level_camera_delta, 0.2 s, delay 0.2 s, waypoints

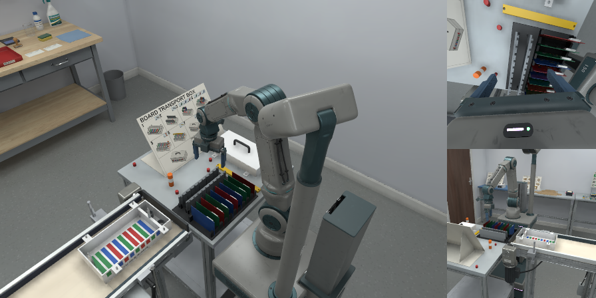R -61 909 999, -1 100 -1, 90 0 -43, 110. Base. Camera 1090, 0 65 76, 100 1 0

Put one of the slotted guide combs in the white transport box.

R492528466500527500500 B500500500
